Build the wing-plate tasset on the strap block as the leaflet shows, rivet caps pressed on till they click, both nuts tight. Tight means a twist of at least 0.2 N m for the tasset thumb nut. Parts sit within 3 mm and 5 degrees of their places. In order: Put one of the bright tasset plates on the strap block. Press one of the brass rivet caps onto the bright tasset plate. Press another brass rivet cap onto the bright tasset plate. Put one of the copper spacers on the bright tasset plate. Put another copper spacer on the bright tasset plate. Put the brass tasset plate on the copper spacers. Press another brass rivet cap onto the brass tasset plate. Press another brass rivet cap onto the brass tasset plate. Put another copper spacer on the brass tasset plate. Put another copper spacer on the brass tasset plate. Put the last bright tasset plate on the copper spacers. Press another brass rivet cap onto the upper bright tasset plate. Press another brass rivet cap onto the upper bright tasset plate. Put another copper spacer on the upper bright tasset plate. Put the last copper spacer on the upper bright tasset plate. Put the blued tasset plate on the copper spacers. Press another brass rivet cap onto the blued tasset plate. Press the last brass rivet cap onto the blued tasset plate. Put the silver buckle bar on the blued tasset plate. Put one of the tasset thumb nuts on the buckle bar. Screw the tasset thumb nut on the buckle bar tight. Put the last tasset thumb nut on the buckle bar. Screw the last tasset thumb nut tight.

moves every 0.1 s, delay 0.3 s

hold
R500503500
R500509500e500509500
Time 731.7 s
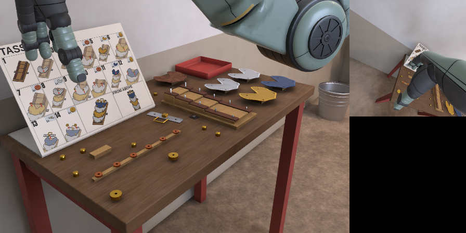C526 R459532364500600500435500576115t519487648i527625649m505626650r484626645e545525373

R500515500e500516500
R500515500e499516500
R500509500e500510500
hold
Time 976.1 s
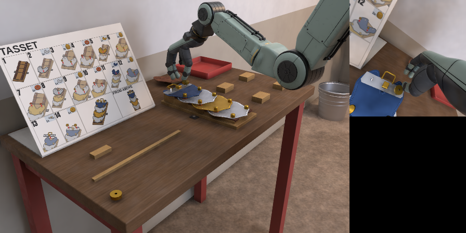C526 R506601544500600500432500573025t518539646i531583650m508582650r487549580e581568460

R495501486t505490502
R490502489500500500500t507494502
R487501493t507499501
R486500499t505503500
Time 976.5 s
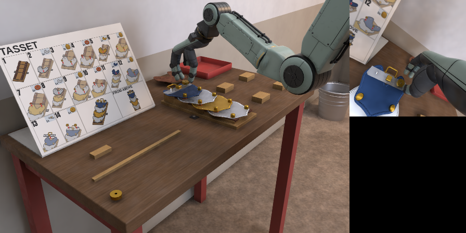C526 R509600540500600500432500573036t513528648i531583650m508582650r487549580e583570456

R487500504t503505499
R491500509t501506499
R495499512t499507499
R500499514t497507499
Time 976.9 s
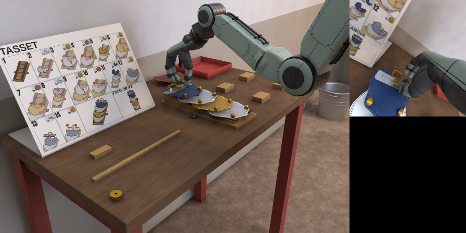C526 R504601537500600500432500573041t521523650i531583650m508582650r487549580e582569456

R506500513t495506499
R511500511t492505499
R514500508t489501500
R515501502t490496500
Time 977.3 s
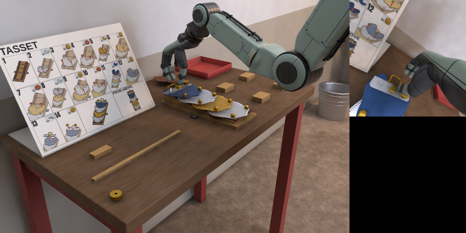C526 R501601541500600500432501573036t527527649i531583650m508582650r487549580e579567460

R515502495t492493501
R511501490t495490502
R507501487t499490502
R501501486t502490502
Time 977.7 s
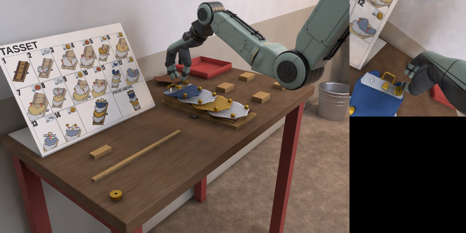C526 R506601545500600500432500573025t520539647i531583650m508582650r487549580e580568460

R496501486t504492501
R491501488t507495501
R487501492t508499500
R486500499t506503500
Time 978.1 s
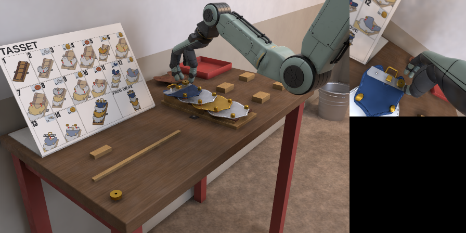C526 R509601540500600500432500573036t512528649i531583650m508582650r487549580e583570456

R487500505t504506500
R491500509t502507500
R495500512t500508499
R501500514t498509499
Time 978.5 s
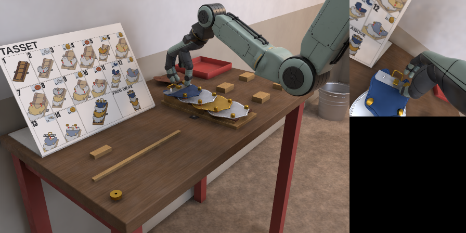C526 R504601537500600500432500573041t520522649i531583650m508582650r487549580e582569456

R506500514t496508498
R510500512t492507499
R514500508t489503499
R516500502t489498500
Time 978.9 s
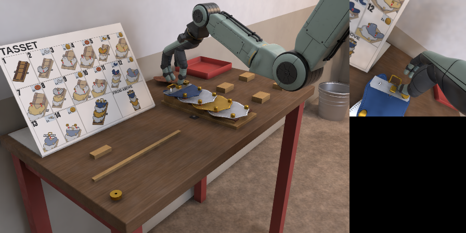C526 R501601541500600500432501573037t527527649i531583650m508582650r487549580e579567460

R515501495t492494500
R511501490t494491501
R507501487t498490502
R502502486t502489502
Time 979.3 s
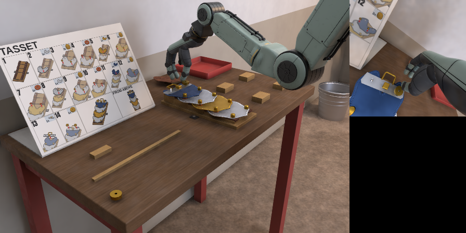C526 R506601545500600500432500573024t520539647i531583650m508582650r487549580e581568460

R497502486t504490502
R491502488t507493502
R487501492t508498501
R486501499t508503501
